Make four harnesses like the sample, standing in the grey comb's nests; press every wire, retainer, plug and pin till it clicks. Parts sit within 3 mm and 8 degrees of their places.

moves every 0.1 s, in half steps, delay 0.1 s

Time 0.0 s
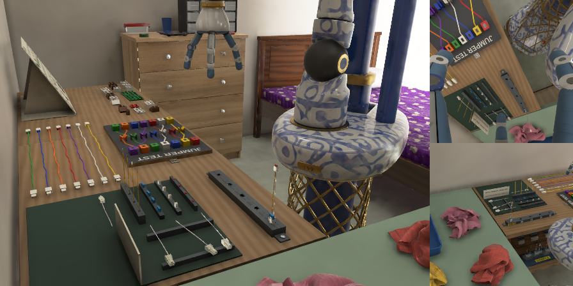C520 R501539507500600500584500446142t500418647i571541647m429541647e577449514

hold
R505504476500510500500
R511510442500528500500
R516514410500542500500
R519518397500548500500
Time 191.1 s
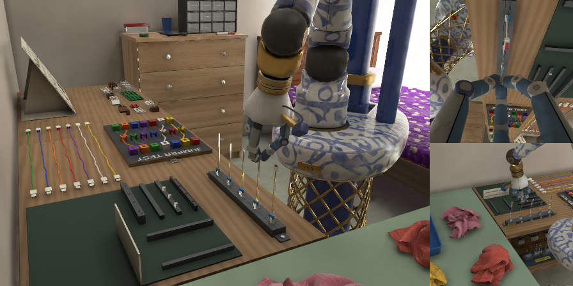C520 R524568430491596526400491500000t500491647i507506646m494503646e564458468

hold
R500500500t500504498i498495499
Rt500501500i499498500m501500500
Rt500499500i501500500m499500500
Ri501500499m499501500
Rt500498500i502501500m498501500
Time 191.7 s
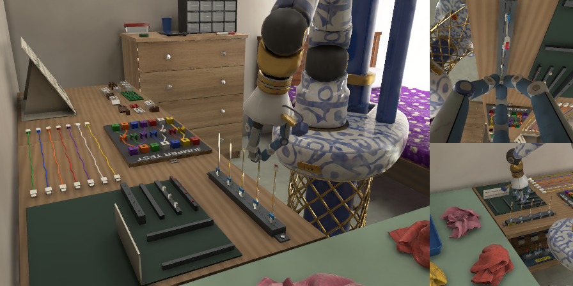C520 R524568430491596526400491500002t500489647i507507647m494503646e564458468

Rt500498500i502501500m497502500
Rt500495499i505502500m495503500
Rm495503500
Ri503500500
Rt500499500m497502501
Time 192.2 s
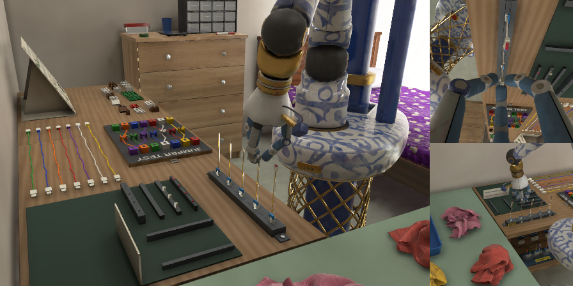C520 R524568430491596526400491500011t500485647i511508646m490506646e564458468

Ri501499500
hold
Rt500501500
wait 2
R485484506
R468470514500502500500
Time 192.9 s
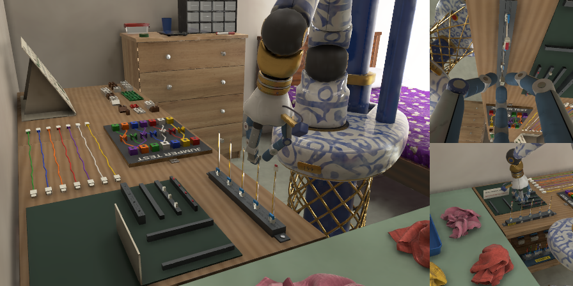C520 R524568430491596526400491500014t500485647i513508646m487507646e564458468

R440480524498504500500
R415498532496506501500
R402512537496506501500
R402522539499504502500
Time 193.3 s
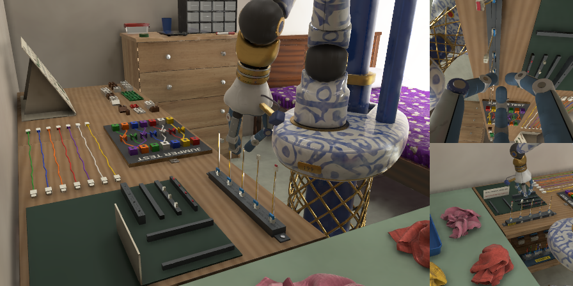C520 R512565435492597524400491502014t500485647i513508646m487508646e561458470

R408536536499504502500
R413548533497504503500
R419558531497504503500
R423564530497504503500
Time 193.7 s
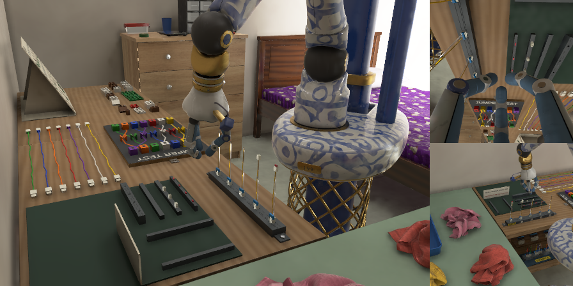C520 R493572443492597523401491506014t500485647i513508646m487508646e551462465

R425568530497504503500
R430568527497504503500
R449564520
R468556512498502500500
